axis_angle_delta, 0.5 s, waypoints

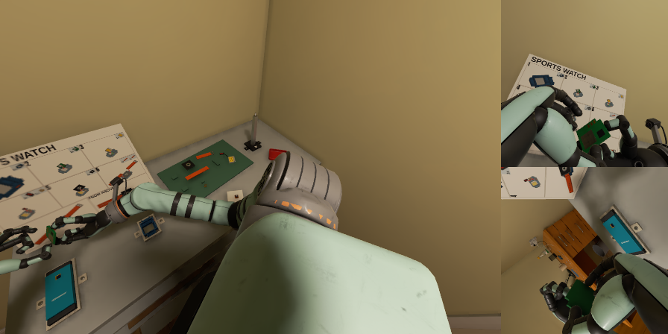R 521 -35 1021, 38 75 54, 28 47 -84, 21, tips 14 15 91, 14 62 92, 6 37 56. L 522 -29 1027, -13 -94 -31, -97 19 -18, 30, tips 13 -9 92, 13 -66 91, 5 -37 62. Base. Head -67 46. Camera 56 -74 1440, 23 -64 -74, -92 -39 6

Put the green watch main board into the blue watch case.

right position: 0.0 0.0 0.0; gripper: 1.8; thumb: -0.1 0.2 -0.1; index: 0.0 -0.4 -0.1; middle: 0.0 0.0 0.0
left position: -0.1 -1.0 -0.6; gripper: 2.6; thumb: 0.0 -0.4 -0.1; index: 0.0 0.0 0.0; middle: 0.0 0.0 0.0
base: 0.0 0.0 0.0
head: 0.1 0.0
